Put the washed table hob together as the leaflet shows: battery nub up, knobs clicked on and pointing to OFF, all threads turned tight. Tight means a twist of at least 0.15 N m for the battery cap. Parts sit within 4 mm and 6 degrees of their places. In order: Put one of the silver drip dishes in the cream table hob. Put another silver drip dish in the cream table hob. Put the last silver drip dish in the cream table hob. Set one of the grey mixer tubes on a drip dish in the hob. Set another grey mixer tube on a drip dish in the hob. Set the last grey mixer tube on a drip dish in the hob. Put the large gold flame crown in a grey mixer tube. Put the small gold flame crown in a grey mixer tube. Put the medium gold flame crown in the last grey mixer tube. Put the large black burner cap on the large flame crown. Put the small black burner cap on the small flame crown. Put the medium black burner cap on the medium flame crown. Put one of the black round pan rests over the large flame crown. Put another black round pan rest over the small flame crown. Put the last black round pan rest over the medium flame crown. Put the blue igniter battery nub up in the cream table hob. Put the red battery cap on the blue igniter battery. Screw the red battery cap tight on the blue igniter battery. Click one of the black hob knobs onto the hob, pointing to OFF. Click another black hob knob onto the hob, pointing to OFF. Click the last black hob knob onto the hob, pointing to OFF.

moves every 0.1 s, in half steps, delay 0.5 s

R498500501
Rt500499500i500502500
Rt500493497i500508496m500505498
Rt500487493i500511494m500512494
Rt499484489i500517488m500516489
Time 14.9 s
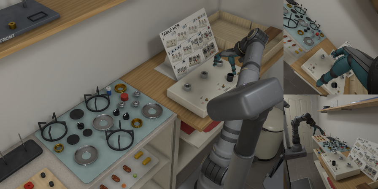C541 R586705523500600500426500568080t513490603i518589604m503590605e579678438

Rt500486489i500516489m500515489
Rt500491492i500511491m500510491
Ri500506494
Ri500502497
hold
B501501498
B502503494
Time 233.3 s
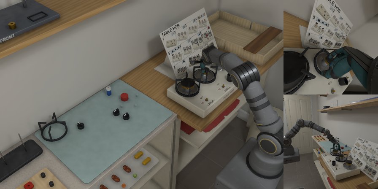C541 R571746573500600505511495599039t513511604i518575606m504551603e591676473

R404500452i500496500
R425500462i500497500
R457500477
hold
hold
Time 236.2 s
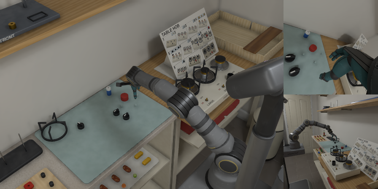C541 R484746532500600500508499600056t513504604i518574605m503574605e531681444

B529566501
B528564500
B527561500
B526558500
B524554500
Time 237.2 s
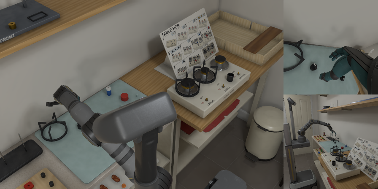C541 R414746503500600501508499600056t513504604i518574605m503574605e461681415

B509521500
B506515500
B503508500
hold
hold
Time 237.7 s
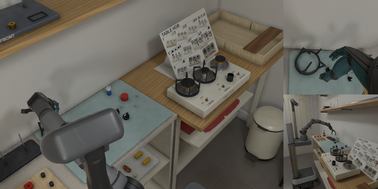C541 R391746493500600501508499600056t513504604i518574605m503574605e435681404

hold
hold
R500530504
R500560509500498500500
R499584512
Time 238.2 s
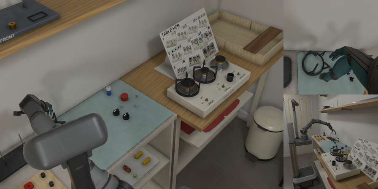C541 R387746492500600500508499600056t513504604i518574605m503574605e431681402

R500586509
R500574504
R501556502
R500532500
hold
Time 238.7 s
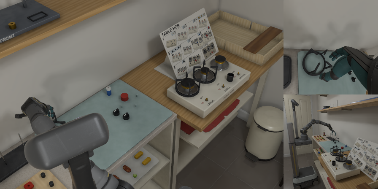C541 R387752492500600500507500600056t513504604i518574605m503574605e430683403

hold
hold
hold
hold
hold
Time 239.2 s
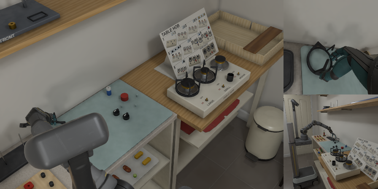C541 R387766493501600500507500600056t513504604i518574605m503574605e426689405

hold
hold
R498500501
hold
R498500501
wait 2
Rt500506500i500494500m500495500
hold
Ri500495500m500495500
Rt499505500i500495500m500495500
Rt499505500i500495500m500495500
Ri500495500m500495500
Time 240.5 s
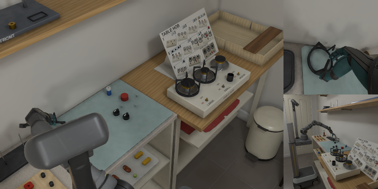C541 R386766493500600501507499600056t513504604i518574605m503574605e426689405

Rt500504500i500495500m500495500
Rt500499500i500495500m500495500
Ri500501500m500495500
Ri500501500m500495500
Rm500495500
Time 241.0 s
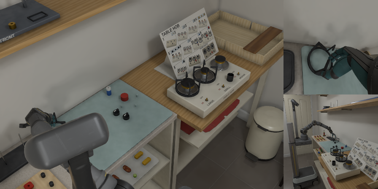C541 R386766493500600501507499600041t513512604i518565605m503566605e426689405

Rm500495500
Rm500495500
Rm500495500
Rm500495500
Rm500495500
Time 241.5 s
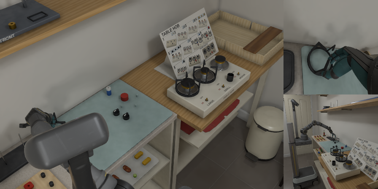C541 R386766493500600501507499600036t512512604i518564605m504558605e426689405

Rm500495500
Rm500495500
Rm500495500
Rt501508499i500495499m500498499
Rt501519497i500488498m500496497
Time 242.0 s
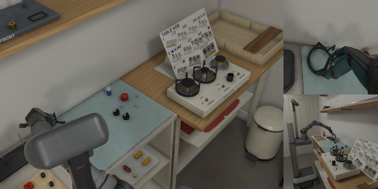C541 R386766493500600501507499600032t512512604i518564605m504551605e426689405

Rt500503500i500499500m500499500
Rt501512498i499492499m500497499
Rt502521495i499485497m500494498
Rt503527492i499481495m501493496
Rt503525493
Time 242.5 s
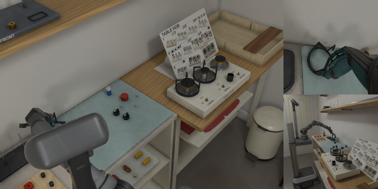C541 R386766493500600501507499600026t513514604i518563605m504543605e426689405

R500488500t503526492i499478494m500495498
R500472500m500497500
R500442500
R502414499
R505388497
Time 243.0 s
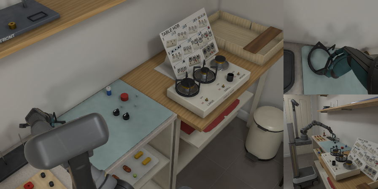C541 R386766493500600501507499600019t512518604i518564605m504536601e426689405

R508376494t505524493i500476493
R516376492
R526382494500502500500
R538406501
R550440510500504500500
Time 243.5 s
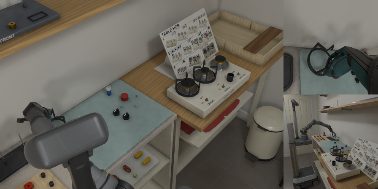C541 R386755493500600500507500600017t510519604i517565606m504533601e428686404

R546472515
R528490511t506524493
R511496503
hold
R500498500502500499500
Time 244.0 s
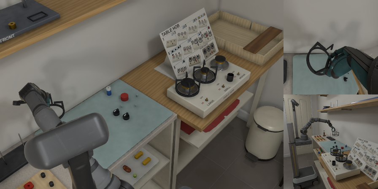C541 R392730492500600500508500600017t510519604i519565606m504533601e437676401

hold
hold
B500499500
B499496500
Rt506524493 B497491500
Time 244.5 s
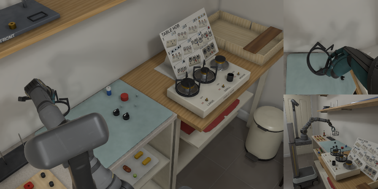C541 R396729493500600500509500600017t512519604i519565606m504533601e439674401

B495486500
B493481500
B492476500
B490471500
R504498503 B488467499
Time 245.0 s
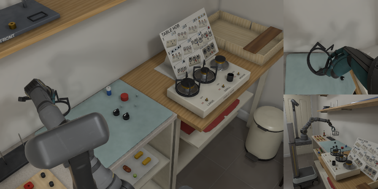C541 R397729494501600501509499600017t512519604i519565606m504533601e439674401

B487462499
B486458500
B484454500
B483451499
B482447499
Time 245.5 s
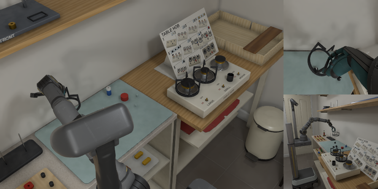C541 R410729501501600501509499600017t514518604i518565606m504533601e453674409

B481444500
B480441500
B479438499
B477435499
B477433499
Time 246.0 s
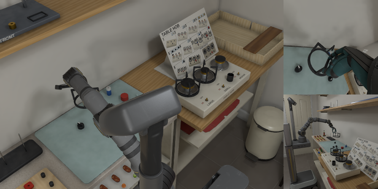C541 R431729512501600501509499600017t514518604i518565606m504533601e471674418

B476432499
B476431500
B476429500
B475428499
B475428499
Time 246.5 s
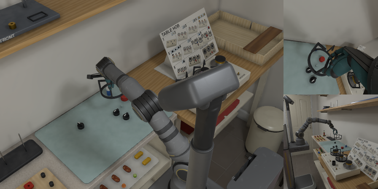C541 R466729530501600501509499600017t514518604i518565606m504533601e508674438

Rt502524493 B475428499
B475428499
B475428499
B476429500
B477431500
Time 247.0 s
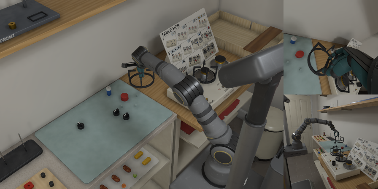C541 R498729547501600500509499600017t514518604i518565606m504533601e536674452

B477433499
B477434499
B478436499
B479439500
Rt506524493 B480442500
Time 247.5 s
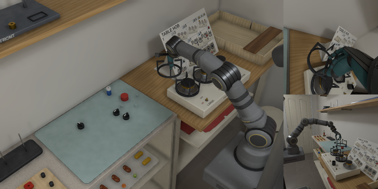C541 R534729566501600501510499600017t512519604i518565606m504533601e572674471

B481445499
B482449499
B484453500
B485456500
B486460500
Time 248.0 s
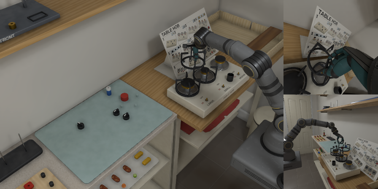C541 R569729584501600500510499600017t512519604i518565606m504533601e610674491

B488464499
B490469499
B491473500
Rt502524493 B492478500
B494483500
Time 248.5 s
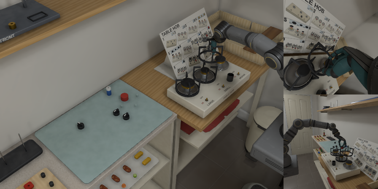C541 R591729595501600500510499600017t514518604i518565606m504533601e630674501

B496488500
B498493500
hold
hold
R497522495506502504500
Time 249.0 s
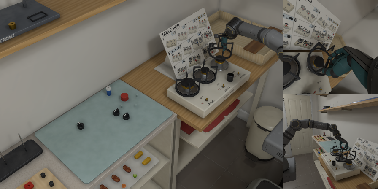C541 R606729602500600500510499599017t513519604i518565606m504533601e647674509

R496548493511504508500
R497572495511504508500
R499576498
R501568502
R504550503
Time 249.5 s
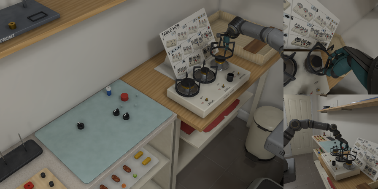C541 R607729603500600501510499599017t512519604i518565606m504533601e648674510

R505532504
R506518508
R505512511t505524493
R505510511
R504508507
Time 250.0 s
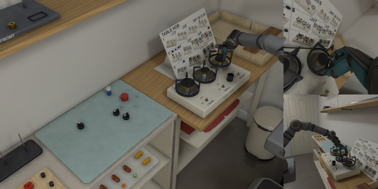C541 R607745603497600506512495599017t512519604i518565606m504533601e645676509

R503506505
R502504504
R501504502
R500508500
R502510499
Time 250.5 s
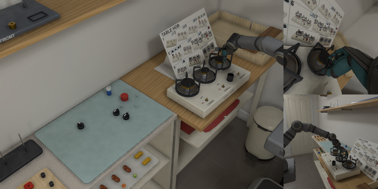C541 R607749604497600506512495599017t513519604i518565606m504533601e644678510

R502512499
R501510502
hold
hold
hold
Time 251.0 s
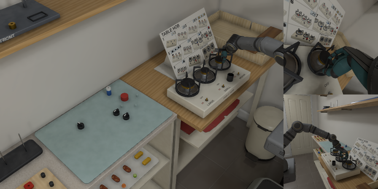C541 R608751605497600506512495599017t513519604i518565606m504533601e643679511

Rt502512498i499487498
Rt499500500i500499500
R502498499t500499500i500501500m500501500
R500494500t500499500i500502500m501502500
R498478501t500498500i500502500m501503501
R491462500499498498500i500502500m501505501
R467464501496490497500t500495499i500507499m503518503
R444476500491482496500t500491500i499511499m502530504
R436490501491480496500t500489500i499513499m500530503
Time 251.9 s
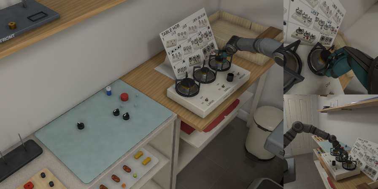C541 R608752605497600506512495599020t513517604i519567606m504533601e643679511

R442496500493482495500t500493500i499507500m498521501
R462498501496488497500t500497500i499501500
Ri500497500m498506500
Ri500495500
Ri500495500
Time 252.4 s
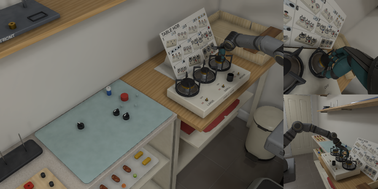C541 R603746604498600504507496600038t513512604i519574605m507550604e643679512

Ri500495500m499501500
hold
hold
hold
R503500501
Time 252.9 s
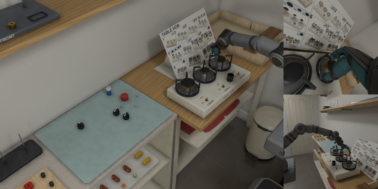C541 R595746604500600500499500600058t513505604i518577605m504573605e642683515

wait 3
B501501500
B504505500
B508511500
B512518500
B516524500
B520530501
R498500501 B524536501
B528541500
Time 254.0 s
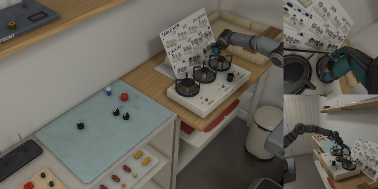C541 R594746604500600500499500600056t512505604i518574605m504573605e641683515

B531545500
B534549501
B536553501
B538555500
B539558500
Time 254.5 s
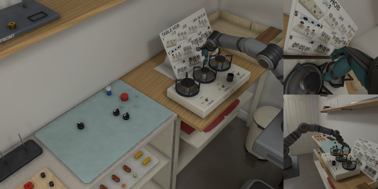C541 R578746601500600500498500600056t512505604i518574605m504573605e625683512

B540560501
B541560501
B541560501
B541560501
B541560500
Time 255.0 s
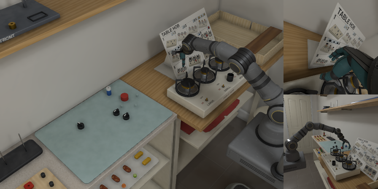C541 R546746594500600500498500600056t512505604i518574605m504573605e593683505

B540558500
B537555501
B535552501
B533548500
B531544500
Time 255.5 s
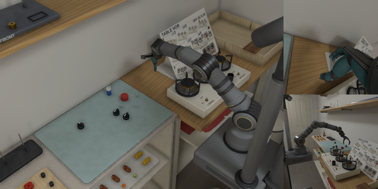C541 R504746585500600500498500600056t513505604i518574605m504573605e547683495

B527540501
B523535501
B520529500
B516523500
B512518500
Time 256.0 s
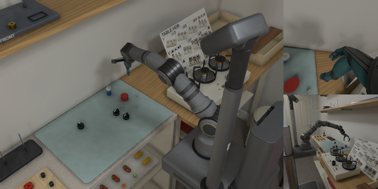C541 R470746578500600500498500600056t513505604i518574605m504573605e515683489

B507511500
B503505500
hold
hold
hold
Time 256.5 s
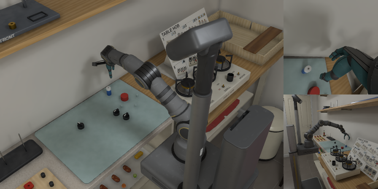C541 R452746574500600500498500600056t513505604i518574605m504574605e500683485

R497524499t500503500i500497500m500498500
R496550497t500506500i500494500m500495500
R494578496
R494590496t500502500i500499500m500499500
R496586497t500508500i500495500m500497500
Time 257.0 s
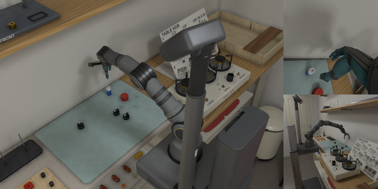C541 R449746573500600500498500600056t513505604i518574605m504573605e497683484

R499576498t500501500i500499500m500498500
R500558500t500504500i500496500m500497500
R500544500t500498500i500501500m500499500
R501524502
R503510501
